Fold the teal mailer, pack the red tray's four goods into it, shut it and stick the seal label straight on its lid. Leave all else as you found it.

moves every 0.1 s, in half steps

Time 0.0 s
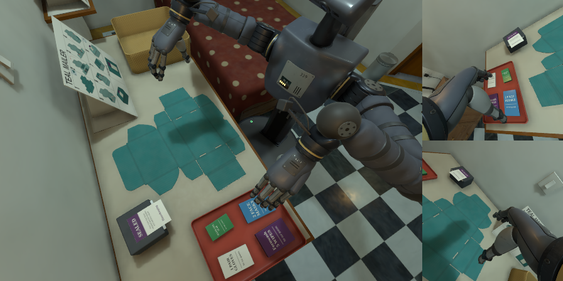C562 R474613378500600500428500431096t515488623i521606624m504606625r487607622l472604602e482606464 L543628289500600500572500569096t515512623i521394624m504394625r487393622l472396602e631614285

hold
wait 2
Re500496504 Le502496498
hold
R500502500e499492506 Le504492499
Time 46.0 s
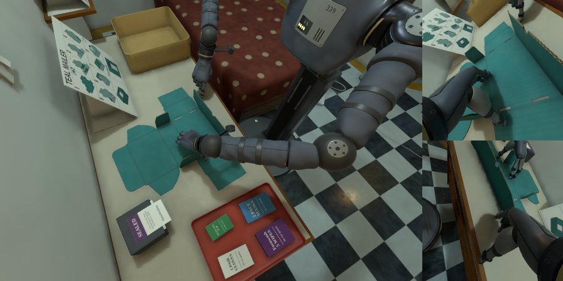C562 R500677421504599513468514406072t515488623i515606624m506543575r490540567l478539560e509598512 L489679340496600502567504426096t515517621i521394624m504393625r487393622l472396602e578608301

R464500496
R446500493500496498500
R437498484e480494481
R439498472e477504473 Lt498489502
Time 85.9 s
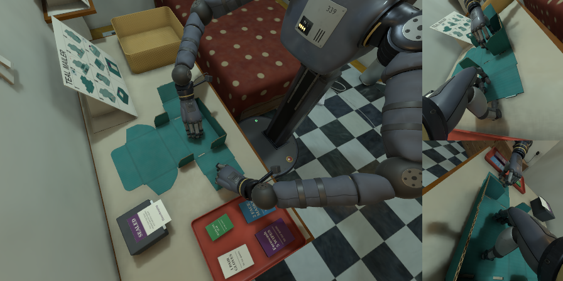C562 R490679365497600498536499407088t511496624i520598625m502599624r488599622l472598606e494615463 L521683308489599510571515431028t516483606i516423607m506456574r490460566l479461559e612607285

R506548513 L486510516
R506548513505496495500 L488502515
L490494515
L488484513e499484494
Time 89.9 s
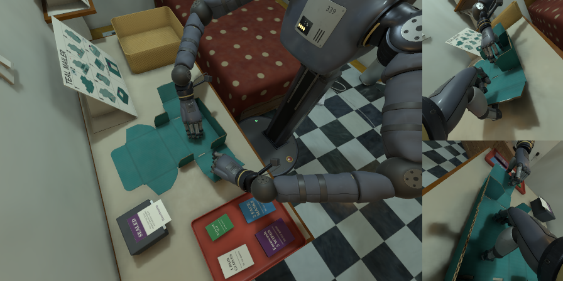C562 R490679365498600498536499407088t511495624i520597625m503598624r488599622l472598606e494615463 L515672316477595521568531433029t516484607i516423607m506456574r490460566l479461559e613607285

L481454520509500507500t500499499
L481456524511500509500
L479458526513500512500
L476462529513500512500
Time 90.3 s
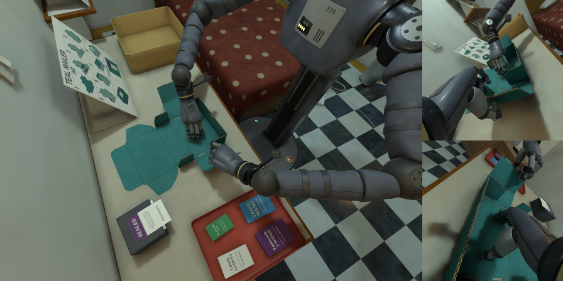C562 R490679365498600498536499407088t511495624i520597625m503598624r488599622l472598606e494616463 L512661322471591528565541436028t516483606i516423607m506456574r490460566l479461559e614606285

L474466533511500509500
L471470537511500509500
L471472539511500509500
L471476541511500509500t499500500e485510506
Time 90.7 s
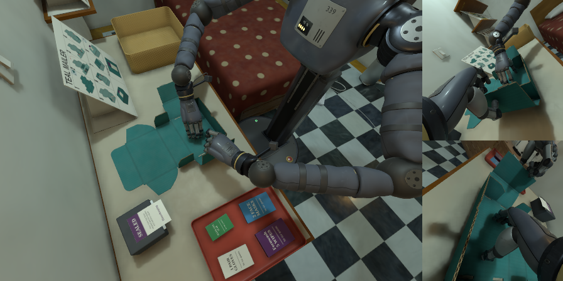C562 R490679365498600498536499407088t511495624i520597625m503598624r488599622l472598606e494616463 L507654330464586535561551439028t516483606i516423607m506456574r490460566l479461559e613609286

L469480540511500509500
L467484542511500509500
L469488542511500509500
L471494539507500507500
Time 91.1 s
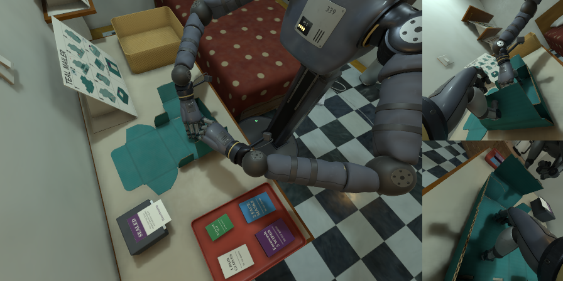C562 R490679365498600498536499407088t511495624i520597625m503598624r488599622l472598606e494616463 L501649339458580542557560444028t515483606i516423607m506456574r490460566l479461559e609612289

L476498531505500505500t501500500
L484502518504500502500
hold
hold
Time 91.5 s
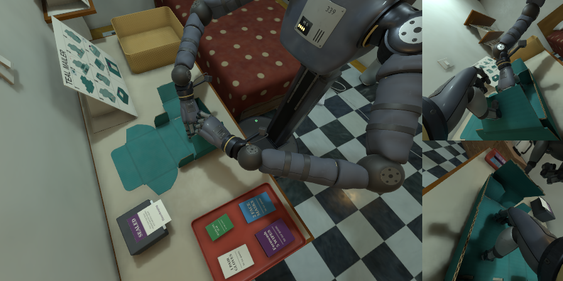C562 R490679365498600498536499407088t511495624i520597625m503598624r488599622l472598606e494616463 L499648344455578544556563445028t516483606i516423607m506456574r490460566l479461559e607615290

hold
hold
hold
L492506497
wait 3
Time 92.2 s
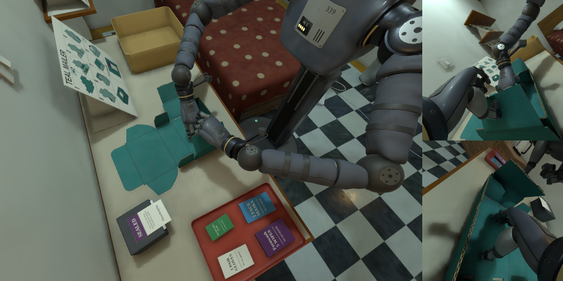C562 R490679365498600498536499407088t511495624i520597625m503598624r488599622l472598606e494616463 L499648344455578544556563445028t516483606i516423607m506456574r490460566l479461559e607615290

L507498479495498495500
L520492456489500489500t500501500e516448470
L528488437482500482500e519426462
L528488433475500475500t500499500
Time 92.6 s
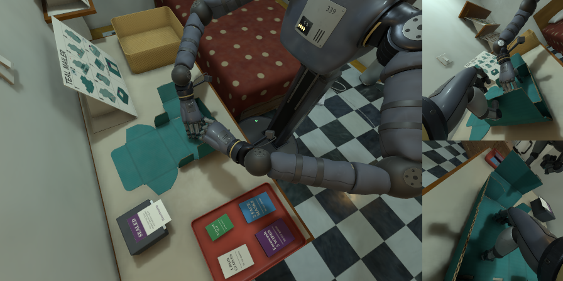C562 R490679365498600498536499407088t511495624i520597625m503598624r488599622l472598606e494615463 L504646334463586535561551440028t516483607i516423607m506456574r490460566l479461559e609606285

L507492440463504473500t500499500i500501500
L478498453453508476500t500498500i500502500
L441502469444512483500t500497500i500503500r500500499
L416502481441514491500t501493499i501506499m500500497r500500497l500500498
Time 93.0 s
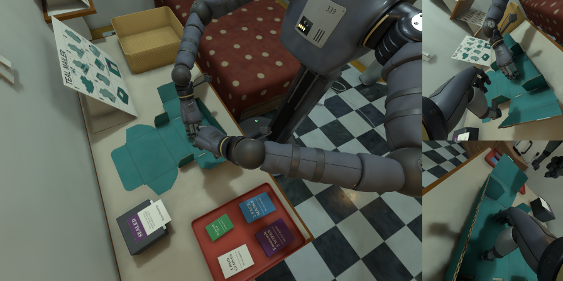C562 R490679365498600498536499407088t511495624i520597625m503598624r488599622l472598606e494615463 L499646324477597504562517423024t516480607i516426607m506456574r490460566l479461559e600590283

L404502490440516495500t500498500i500502500m500500499r499500500l501500500
L406508490442516495500t501495499i501505499m500500498r500499498l500500499e389454549
L420532492450516496500t500503500i500500501m500500502r500500501l500500501e405472553
L438556494462512497500t500499500i500503500m500501500r500500499l500500499e427500549
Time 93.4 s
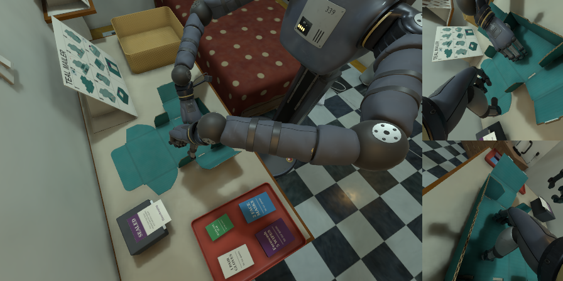C562 R490679365498600498536499407088t511495624i520597625m503598624r488599622l472598606e494616463 L482649321479593469553484417020t517478606i517430607m506456573r490460565l478461559e578581292

L464572498480506500500t500502501i500497501m500500502r500500502l500500501e455522535
L484572500
L494562499i500497500
L496546500500502500500t500501500
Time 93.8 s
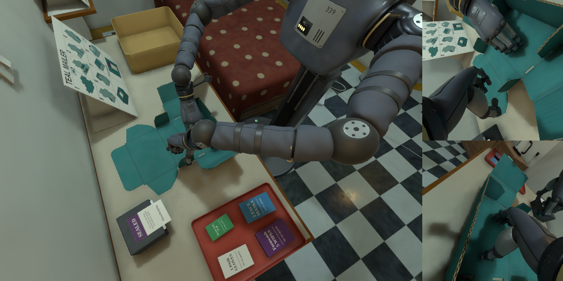C562 R490679365498600498536499407088t511495624i520597625m503598624r488599622l472598606e494616463 L480662320479591464552479417022t517478607i517427607m506456574r490460566l478461559e572587297

L496526500
hold
hold
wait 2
L494520497t500498499i500501500
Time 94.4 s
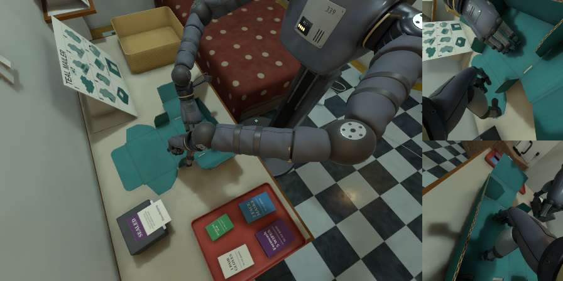C562 R490679365498600498536499407088t511495624i520597625m503598624r488599622l472598606e494616463 L480663321478591464551479417022t517479607i517427607m506456574r490460566l478461559e572589298

L494534497t500494499i500505499m500500498r500500498l501500499
L494540499t500498500i500502500m500500499r500500499l501500500
L494538497t501493498i501507498m500500498r500500498l501500499
L496536498t500500501i500502501m500500501r500500501l500500501
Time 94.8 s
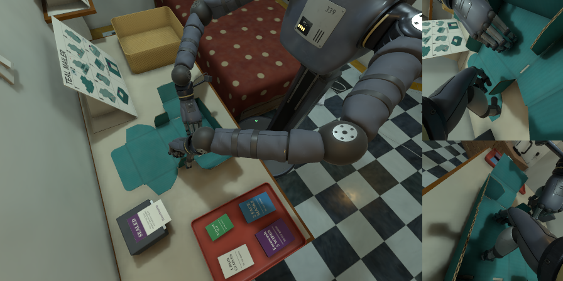C562 R490679365498600498536499407088t511495624i520597625m503598624r488599622l472598606e494616463 L480670320478591464551479417016t517474606i517431607m506456573r490460565l479461559e571593299

L496534498t500498499i500504499r500500501l500500501
Lt501491497i502510496m500500498r500500498l500500498
L496510498t500500499i500502500m500500501r499500500l500501500
L494504497t500503501i499496502r500500501l500500501
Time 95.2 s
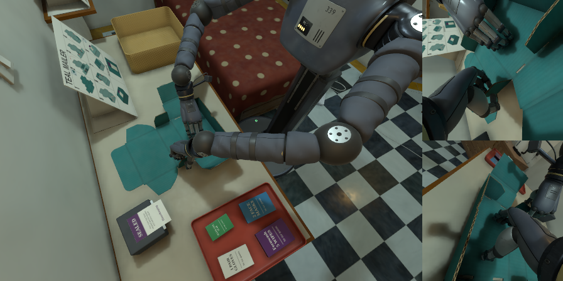C562 R490679365498600498536499407088t511495624i520597625m503598624r488599622l472598606e494616463 L480674320478591464551479417005t518468604i519439604m506457572r490460564l479461558e571595300

Lt500500502i500501503
Lt500498502i500503502
Lt500496501
Lt500496500i500505500
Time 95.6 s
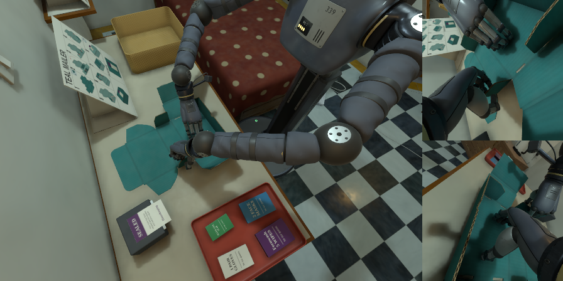C562 R490679365498600498536499407088t511495624i520597625m503598624r488599622l472598606e494616463 L480674320478591464551479417007t517469607i518438608m506457574r490460566l479461560e571595300

Li501506500
hold
Lt500498500i501506500
Lt500498500i500506499
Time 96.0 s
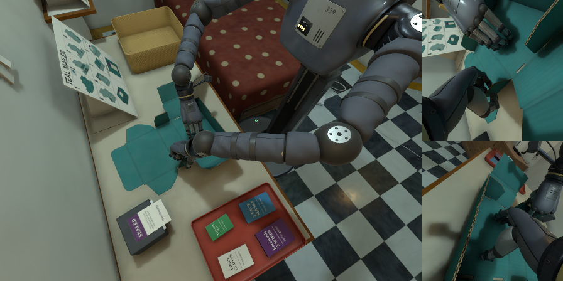C562 R490679365498600498536499407088t511495624i520597625m503598624r488599622l472598606e494616463 L480674320478591464551479417000t517465606i519445609m506457574r490460566l479461560e571595300

Lt500497500
Lt500501500i500501499
Lt501493495i502508494m500500498r500500498l500500498
Lt502485490i503515489m500500497r500500497
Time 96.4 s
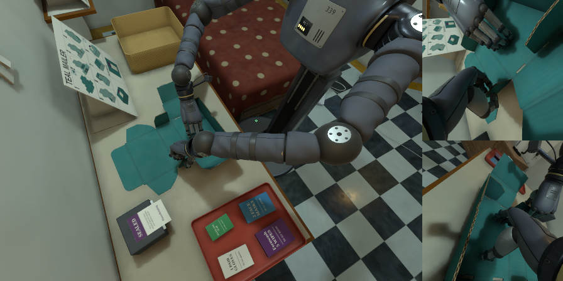C562 R490679365498600498536499407088t511495624i520597625m503598624r488599622l472598606e494616463 L480674320478591464551479417000t517465606i519447608m506457574r490460566l478461559e571595300

Lt503480487i504520485m500500497l501500497
Lm500500497r500500497
Lt502481488i504520485m500500497r500500497l501499497
Lm500500497r500500497
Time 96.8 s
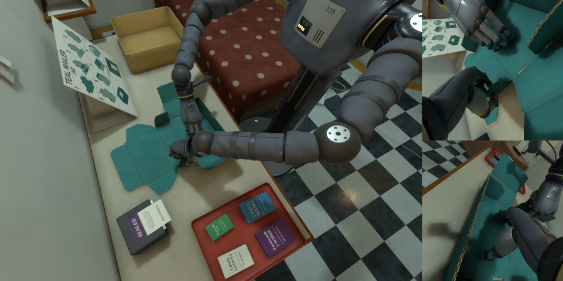C562 R490679365498600498536499407088t511495624i520597625m503598624r488599622l472598606e494616463 L479674321478591464551480416000t518462605i519448608m506456570r490460562l479460556e571595301

Lm500500497r500500497l500500498
Lm500500497r500500497l500500498
hold
L502502496m500500497r500499498l500499498
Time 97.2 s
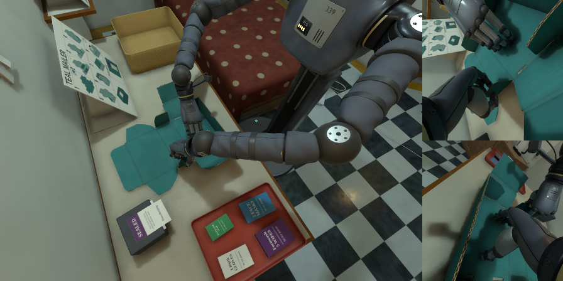C562 R490679365498600498536499407088t511495624i520597625m503598624r488599622l472598606e494616463 L479674321478591464551480416000t518463605i519448608m506455568r490460559l479460553e571595300

L510494501
L515490508e510474485
L521490511i505520484m500500497r499499499l500499499e508472485
L523490513e510478485
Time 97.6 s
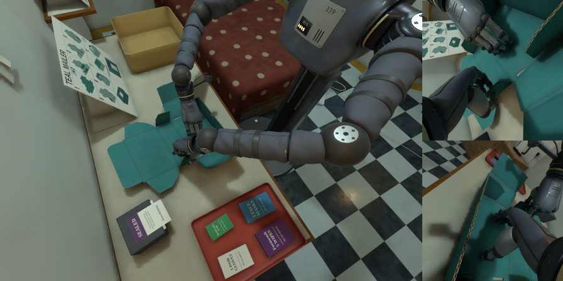C562 R490679365499600498537499407089t511494624i521598625m504598624r488599622l472598606e494616463 L483672323478591464551479417000t518463606i519448609m506454565r490459557l478459552e572592298

R502546516 L522492515e514486486
L524496515t502481486i505519483m500501499r500499499
L526498517
L526502519
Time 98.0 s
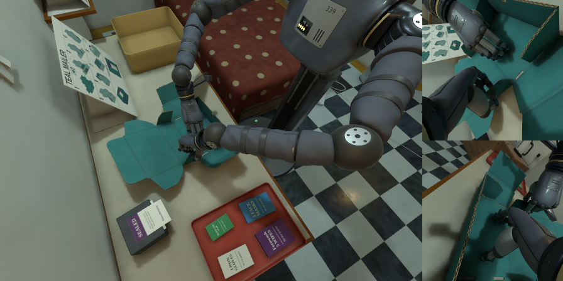C562 R491679365499600498538499407090t511493623i521598625m506598624r488599622l472598606e494616463 L487670325477590464551479417000t518463607i519449609m506454563r490458556l478458551e575589295

L526506521
L526512521
L528520522
L528528520
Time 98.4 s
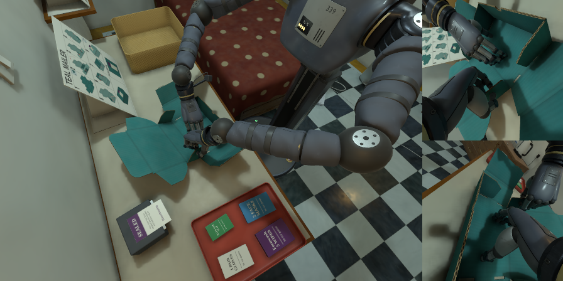C562 R491679366499600498538498407091t512492623i521599625m506597624r488599622l472598606e494616463 L492669329477590463552480417000t517464607i519450608m507455561r490458556l478458551e578588293

L528536520
L528542518
L526550515
L523552513
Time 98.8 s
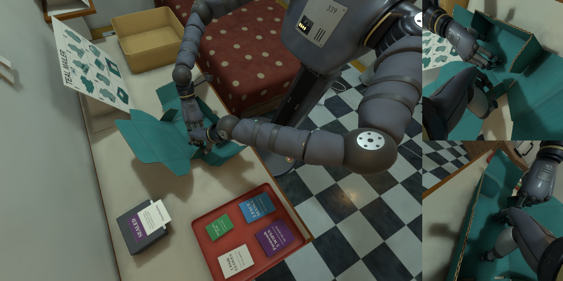C562 R491679366499600498538498407091t511492623i521599625m505598624r488599622l472598606e494616463 L496670332476590463552480417000t515465607i519451607m507455559r490458556l478458551e579589292

hold
L508546501
Lt504477484i504516486
Li503515490
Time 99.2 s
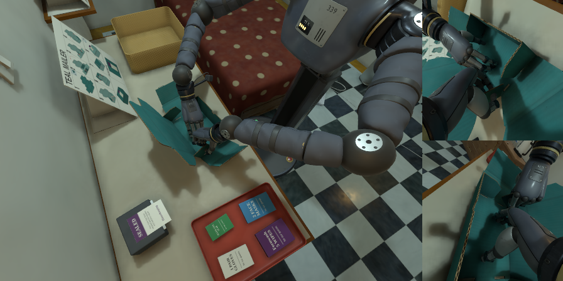C562 R491679366499600498537499407091t511493623i521599625m505598624r488599622l472598606e494616463 L498673333477590464552480417000t519466607i520452604m506455563r490458556l478458551e580591293

hold
hold
hold
hold
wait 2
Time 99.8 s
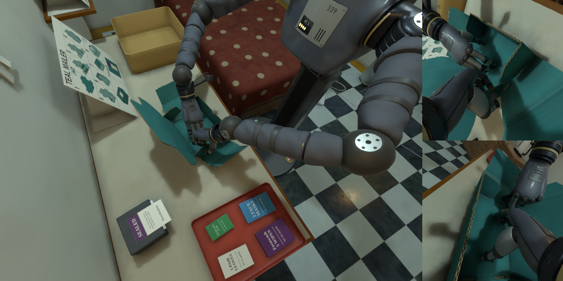C562 R491679366499600498537499407091t511493623i521599625m505598624r488599622l472598606e494616463 L498673333478591464552480417000t519465606i520452604m506455563r490458556l478458551e580591292

R495518511t504508502i500496501r500498500l500499500
R494486513t504515502i500492501m499498502r500495500l500497501
R493444509t504527501i500485501m500492501
R491404505t503537496i500480500m500489500r500495500l500499500e478452517
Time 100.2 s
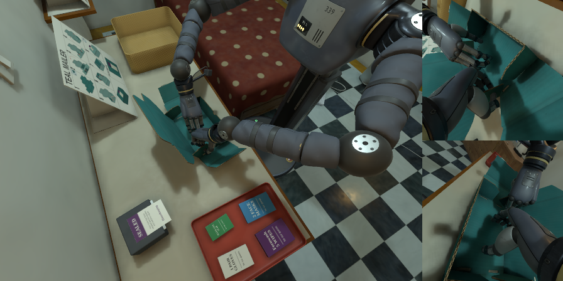C562 R490671368500600500537500407062t515514625i521587626m504594625r488594622l473591608e493613466 L497674333478591464552479417000t519465606i520452604m506455563r490458556l478458551e580591292

R491392509t503538492i500479498m500487499r500495500l499500500
R484400518t500488499i500502499m500495500r500495500l499497501
R465416536t499479503i500505500m500493501r500490500l499494501
R449434556t499479503i500505500m500494500r500490500l500493500
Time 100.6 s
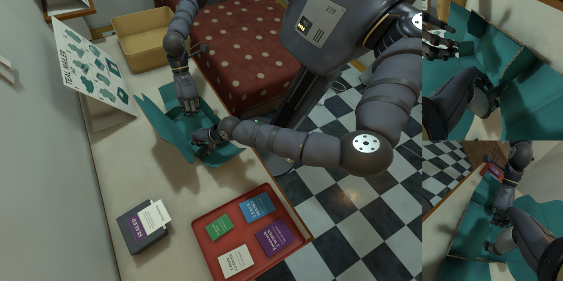C562 R486651374499600500537500407052t515516624i521581626m504584625r488585622l473583611e489603471 L498674333478591464551480417000t519465606i520452604m506455563r490458556l478458551e579591292

R439452571500498498500t499493500i501500500m500496500r500494500l500498499
R436466579496498498500t500501500i500497500m500497500r500497500l500504498
R435484585489494493500t500504500i500498500m499500500r500497500l500499499
R435498589481490488500t501512499i500495500m500498500r500496500l500496500e522494563
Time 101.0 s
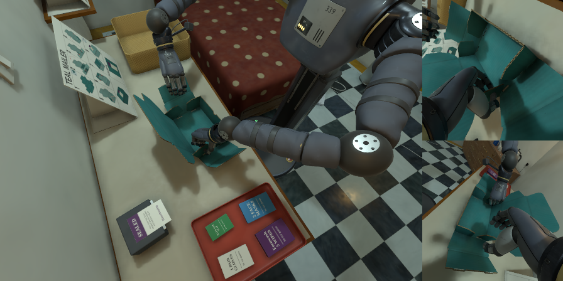C562 R473644392503600494540493409048t515516624i521579625m504580625r488579622l473582609e491599484 L498674333478591464551480417000t519465606i520452604m506455563r490458556l478458551e580591293

R434512591474488485500t500503500i500498500m500499500e524502553
R436520593468486482500t500510498i500493499m500495499r500497500l500497500
R438528591466484482500t499497500i500498500m500497500
R441534585466484482500t500502500i500498500m500499500r500498500l500498500
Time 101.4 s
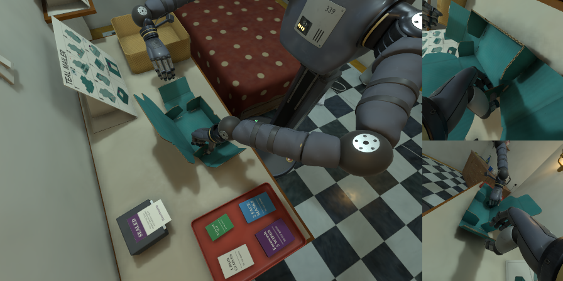C562 R460647411517594471547467418038t515522623i521574625m504576625r488576622l473578609e496601493 L498674333478591464551480417000t519465606i520451604m506455563r490458556l478458551e580591292

R456550563472488484500t500495501i500501501m500498501
R471562539479492487500
R486560514489494493500
R494546499
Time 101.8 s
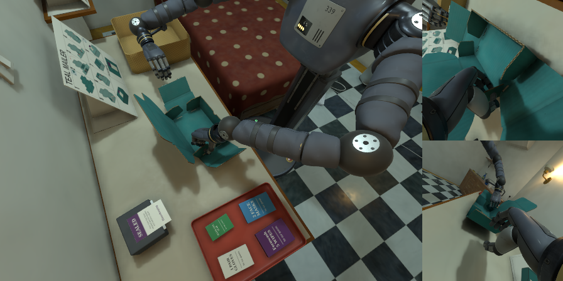C562 R456657418526588459548452427040t515519624i521574626m504574626r488575622l473577609e496608486 L498674333478591464551480417000t519465606i520451604m506455563r490458556l478458551e580591292

R499528494500498498500
hold
hold
hold
hold
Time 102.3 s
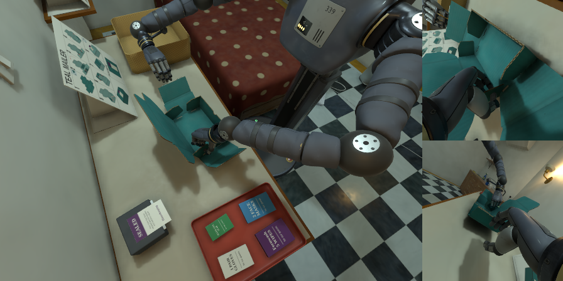C562 R456659418526587459548451427040t515519624i521574626m504574626r488575622l473577609e496610484 L498674333478591464552480417000t519465606i520451604m506455563r490458556l478458551e580591292

R496504498
R495506495
hold
R495504495
hold
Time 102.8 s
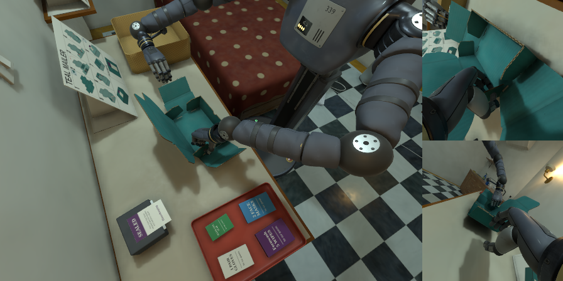C562 R456660418526587459548452427040t515519624i521574626m504574626r488575622l473577609e496610484 L498674333478591464552480417000t519465606i520451604m506455563r490458556l478458551e580591292

R496504498
hold
L501524494
L503526494
L504530497
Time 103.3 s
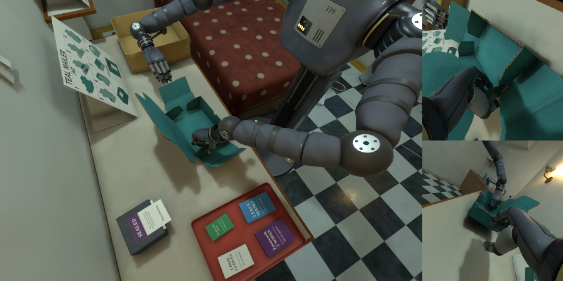C562 R456660418526587459548452427040t515519624i521574626m504574626r488575622l473577609e496610483 L498674334478591464552480417000t519465606i520451604m506455563r490458556l478458551e580591292

L504530497
L502530496
hold
Lt502478486i504516488
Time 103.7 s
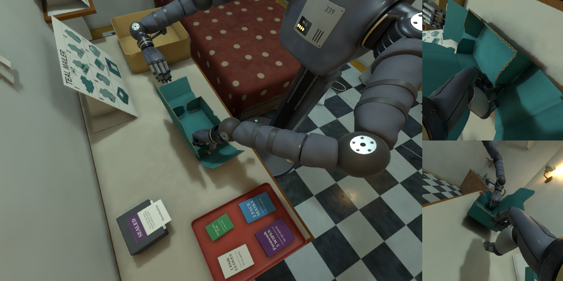C562 R455660417526587459548452427040t515519624i521574626m504574626r488575622l473577609e496610484 L498676334478591464551480417000t519465606i520451605m506455563r490458556l478458551e580592293

L503514494
hold
L503516494
L504518497e498500502
